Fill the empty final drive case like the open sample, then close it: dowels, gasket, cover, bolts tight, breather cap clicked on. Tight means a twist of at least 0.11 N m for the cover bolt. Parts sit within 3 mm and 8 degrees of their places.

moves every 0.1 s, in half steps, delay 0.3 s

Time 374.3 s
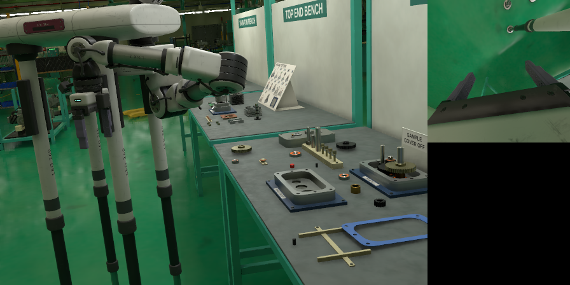C514 R419562527500600500525500597110e506526533

B480507500
hold
hold
hold
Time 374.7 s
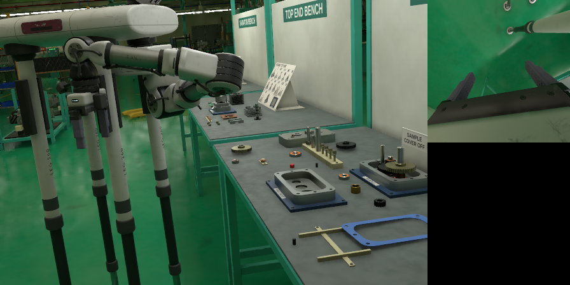C514 R413562530500600500525500597110e500526536

hold
hold
hold
hold
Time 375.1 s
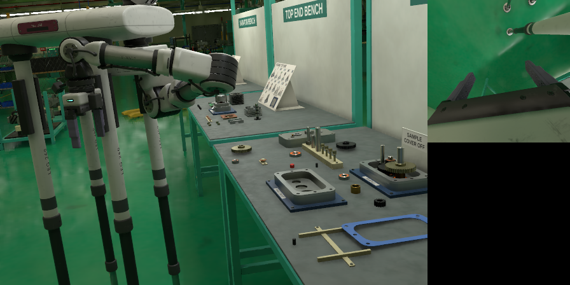C514 R413562531500600500525500597110e500526537

hold
hold
B504499500
B514495500
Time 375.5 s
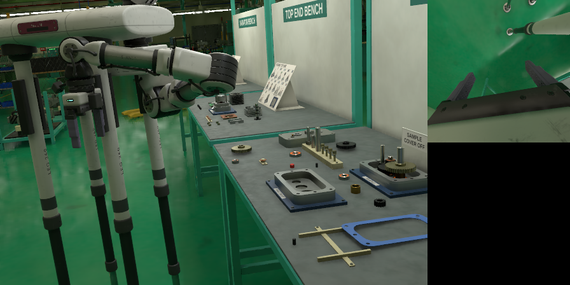C514 R412562531500600500525500597110e500526537

B522493500
B521493500
hold
hold
hold
